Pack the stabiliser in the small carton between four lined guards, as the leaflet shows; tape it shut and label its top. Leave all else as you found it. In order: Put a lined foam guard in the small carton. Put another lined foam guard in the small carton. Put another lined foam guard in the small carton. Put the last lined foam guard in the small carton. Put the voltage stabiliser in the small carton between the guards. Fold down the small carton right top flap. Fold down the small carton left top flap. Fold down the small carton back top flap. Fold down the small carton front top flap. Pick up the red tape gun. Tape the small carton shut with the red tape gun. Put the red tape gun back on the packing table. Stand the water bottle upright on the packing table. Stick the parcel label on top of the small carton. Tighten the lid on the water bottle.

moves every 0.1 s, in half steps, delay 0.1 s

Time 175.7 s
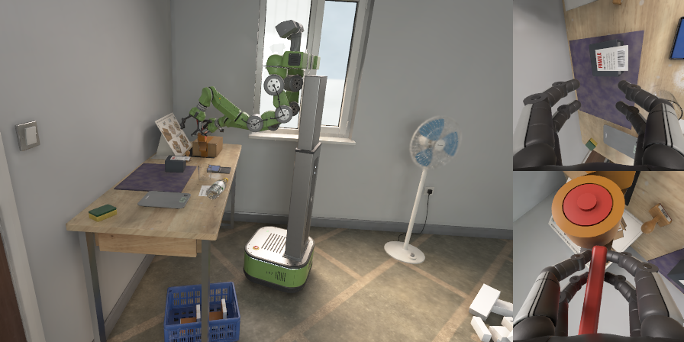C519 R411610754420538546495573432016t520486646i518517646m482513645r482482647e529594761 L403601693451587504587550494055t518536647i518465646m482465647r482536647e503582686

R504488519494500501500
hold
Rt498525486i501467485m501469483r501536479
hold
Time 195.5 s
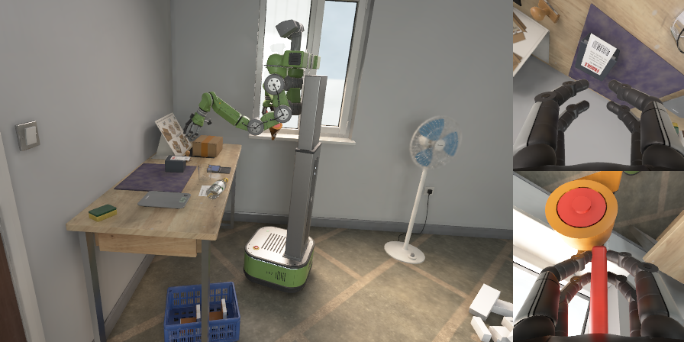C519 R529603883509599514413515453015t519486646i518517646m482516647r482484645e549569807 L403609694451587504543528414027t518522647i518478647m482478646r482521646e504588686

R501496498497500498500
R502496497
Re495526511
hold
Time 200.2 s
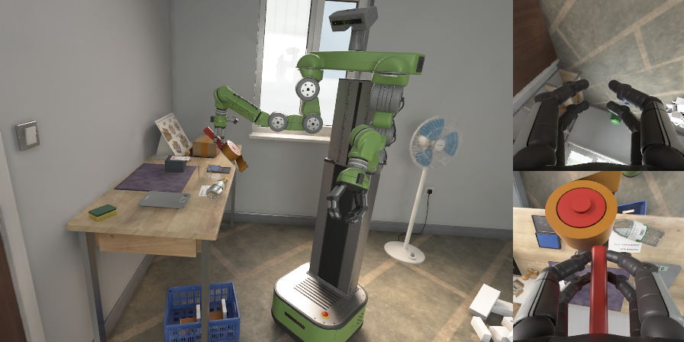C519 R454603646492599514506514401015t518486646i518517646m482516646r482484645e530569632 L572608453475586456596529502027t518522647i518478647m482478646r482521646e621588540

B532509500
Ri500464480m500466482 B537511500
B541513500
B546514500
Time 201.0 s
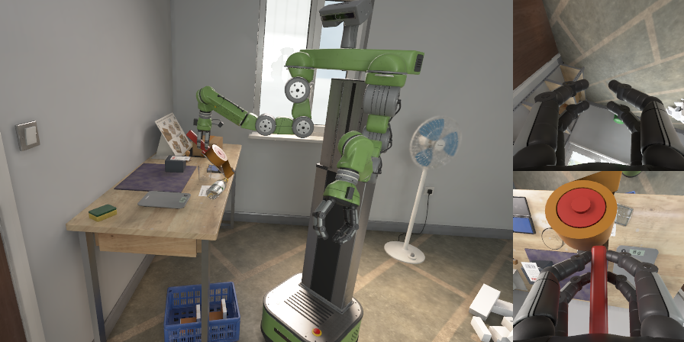C519 R437603615492599514506514401015t518486646i518517646m482516646r482484645e513569602 L555609422475587456596529502027t518522647i518478647m482478646r482521646e604588510

B561518500
B562518500
B562518500
B562518500
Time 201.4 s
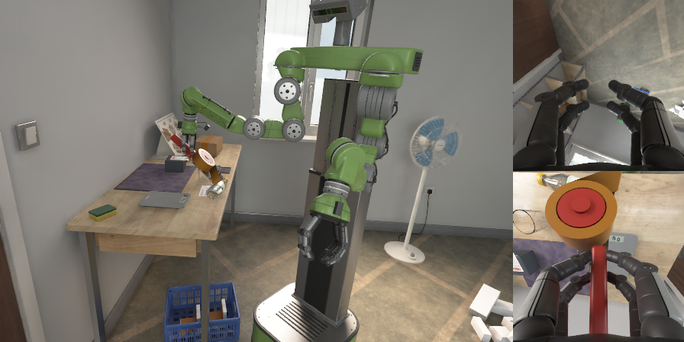C519 R424603592493599514506515401015t518486646i518517646m482516646r482484645e501569578 L542609398475587457596529502027t518522647i518478647m482478646r482521646e591588487

B560518500
B558518500
B556517499
B553515499
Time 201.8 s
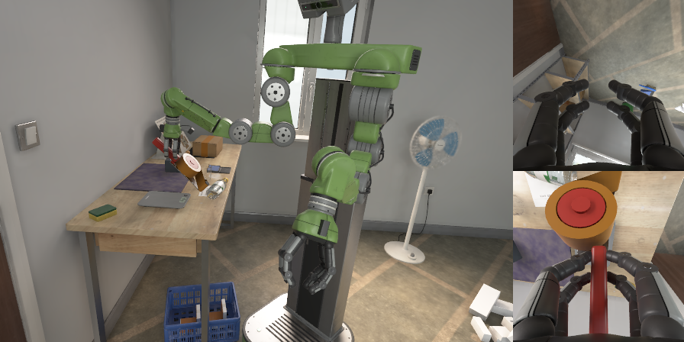C519 R411603568493599514506515401015t518486646i518517646m482516646r482484645e488569555 L529609375475587457596528502027t518522647i518478647m482478646r482521646e578588464

B548514500
B544513500
B539512500
B534510500
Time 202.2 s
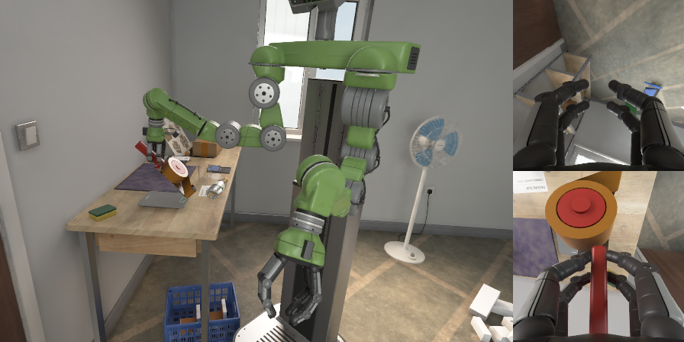C519 R400603550493599514506515401015t518486646i518517646m482516646r482484645e477569536 L518609356475587457596529502027t518522647i518478647m482478646r482521646e568588445

B528508500
B522506500
B515505500
B509503500
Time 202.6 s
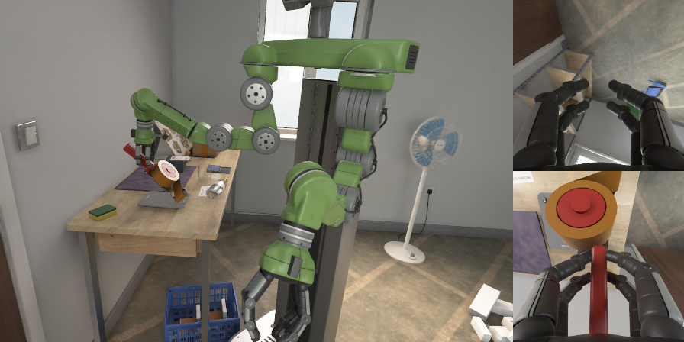C519 R394603538493599514506515401015t518486646i518517646m482516646r482484645e470569524 L512609344475587457596529502027t518522647i518478647m482478646r482521646e561588432

hold
hold
hold
Rr499533482
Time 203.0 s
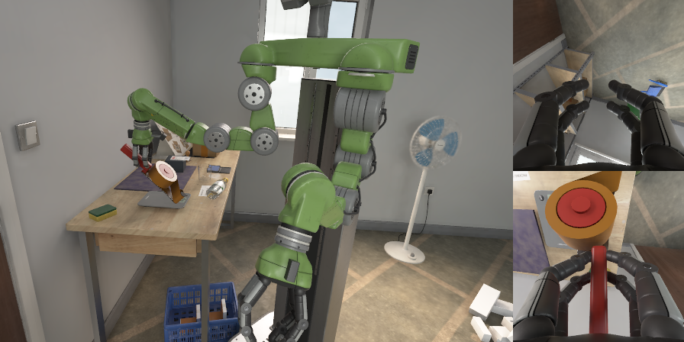C519 R393603537492599514506515401015t518486646i518517646m482516646r482484645e470569523 L511609343475587457596529502027t518522647i518478647m482478646r482521646e560588431

hold
hold
hold
hold
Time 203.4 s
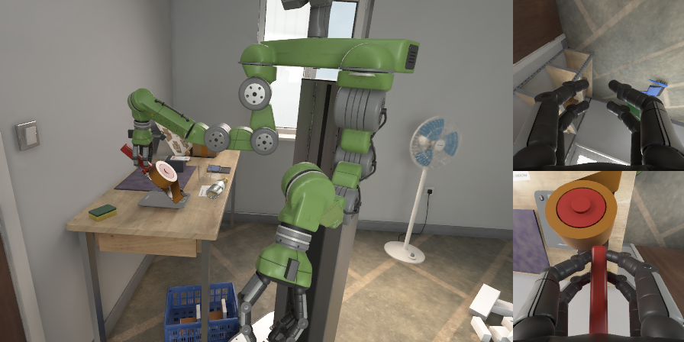C519 R393603537493599514506515401015t518486646i518517646m482516646r482484645e470569523 L511609343475587457596529502027t518522647i518478647m482478646r482521646e560588431

hold
R512516500499500487500 L506498506
R519542500498500473500 L505498508
R528570501496500457500 L505498508
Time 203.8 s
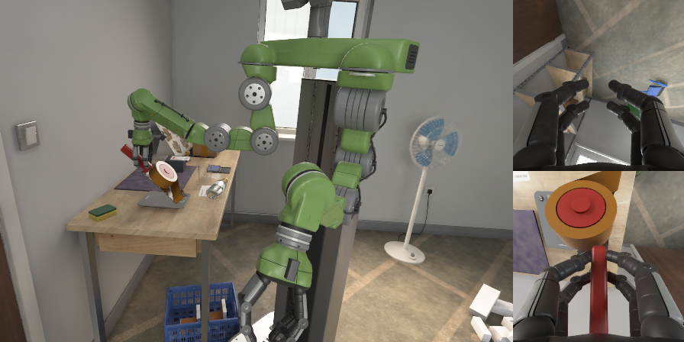C519 R394605536495599514507514401015t518485646i518517646m482516646r482484645e469569523 L511609343475587457596529502027t518522647i518478647m482478646r482521646e560588431

R532586501493500448500e448490507 L503498507
R534594502490500444500e437498510 L504498505500498500500
R534588502492500445500e433498509
R529570502494500456500e443496509
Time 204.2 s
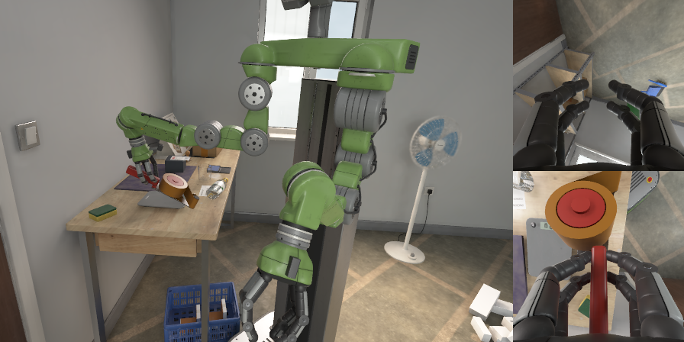C519 R401622537529595509510506401015t518485646i518517646m482516646r482484645e459567525 L512609345475587457596529503027t518522647i518478647m482478646r482521646e561588433

R523546501497500472500e459496505
R514520500500500486500e477496502
Re490496501
R503496499
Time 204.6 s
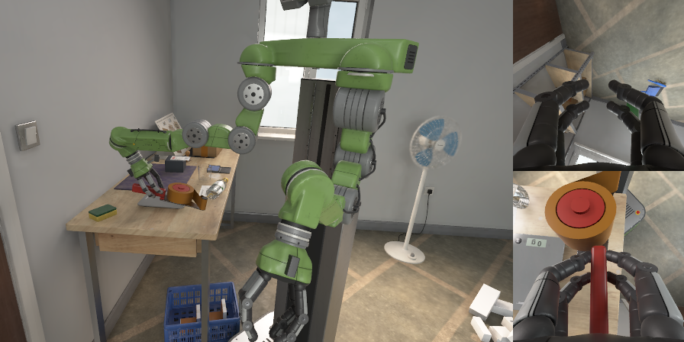C519 R405634537550586506511500401015t518485646i518517646m482516646r482484645e450567526 L511609345476587456596528503027t518522647i518478647m482478646r482521646e561588433

hold
hold
Rt501524488i499464479m499466481r499532482
hold
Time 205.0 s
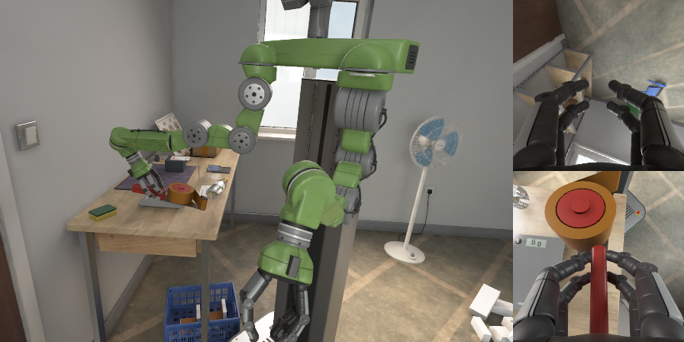C519 R405634537550586506511500401015t518485646i518517646m482516646r482484645e450567526 L512609345476587456596529503027t518522647i518478647m482478646r482521646e561588433

R504510500499500497500
R506534499
R503558499500500496500
R501576498
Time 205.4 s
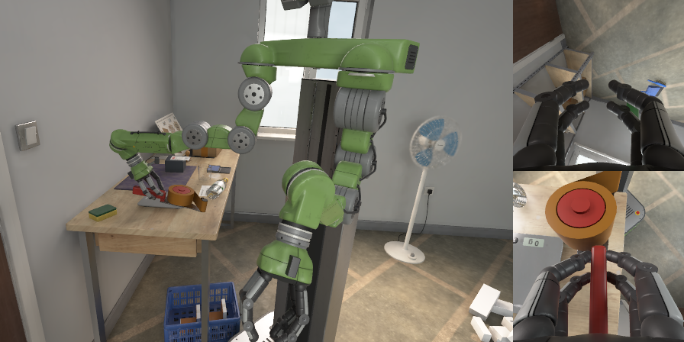C519 R406637537551586505511500401015t519485646i518517646m482515646r482484645e449570526 L512609345476587456596529503027t518522647i518478647m482478646r482521646e561588433

R503578499
R503564499
R502544501e493516500
R503530499e494506498
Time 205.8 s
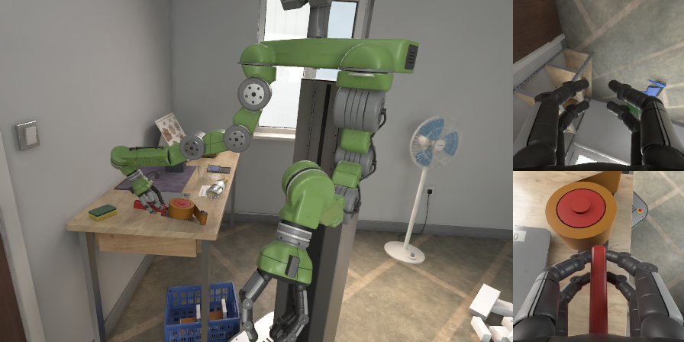C519 R405654537552585505511499401015t519485646i518516646m482515646r482484645e447580526 L511609345476587456596528503027t518522647i518478647m482478646r482521646e561588433

R504524500
R503524499
R503518499502500501500t500524488i499466481m499467482r499533482
R501508498
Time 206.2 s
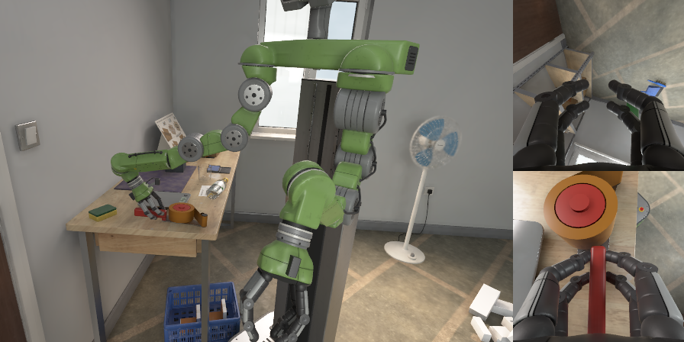C519 R406659537553585505511499401015t519484647i518515645m482515646r482484646e445581527 L512609345475587456596529503027t518522647i518478647m482478646r482521646e561588432

hold
hold
R503500499498500506500t500519492i500474487m500474487r500527487 Lt500503500i500497500m500497500r500503500
Rt500506498i500490497m500491497r500510497 L503498502t500509500i500492500m500492500r500509500
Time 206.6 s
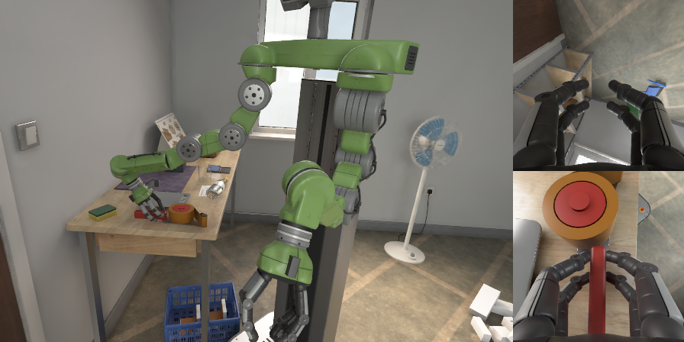C519 R406660537554584506511500401015t519485646i518516645m482515646r482483646e444581526 L512609345476587456596528503027t518522647i518478647m482478646r482521646e561588432

R500500500t500499500i500500501m500501500r500499500 L503496502t500514500i500486500m500487500r500514500
R500498500t500499500i500501500r500499500 Lt500516500i500483500m500483500r500517500
Rt500498500i500501500m500501500r500499500 Lt500517500i500482500m500482500r500518500
R500492500i500501499m500502499r500499499 L502498504498502499500t500517500i500481500m500481500r500519500
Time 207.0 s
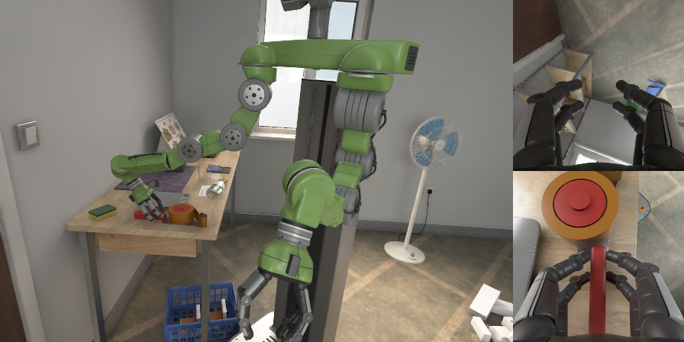C519 R405661536552585505511499401020t519483647i518518646m482517647r482481647e445582526 L512608345476587456596529503053t518535647i518466647m482467647r482534646e561588433

R496482500t500494499i500505499m500506499r500495499 L494502513498512492500t500515500i500484500m500484500r500516500
R491468499t500490500i500512500m500512500r500489499 L483508523497522482500
R488460500i500510501m500510500r500491500 L471516534495534471500
R487456499i500506501 L462522545492542464500
